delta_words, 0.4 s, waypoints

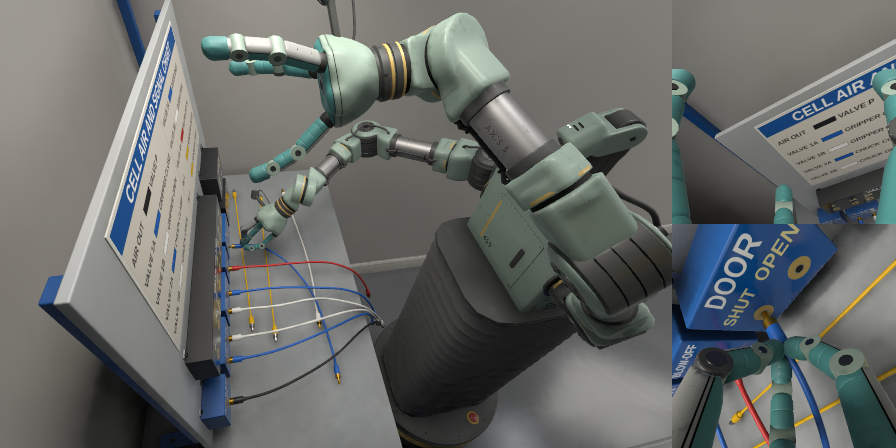R -200 804 637, -68 67 -29, 61 74 27, 2, tips 0 -8 145, 8 3 147, -9 3 147. L -88 196 353, -96 17 -20, -20 0 98, 142, tips 0 82 147, 71 -41 147, -71 -41 147. Base. Camera 1732, 6 74 67, 100 -8 0

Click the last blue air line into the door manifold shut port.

R left 8 near 1 tipaway 0 close 2t500502499i492497496m509497496 L left 1 tipaway 0 B500500500
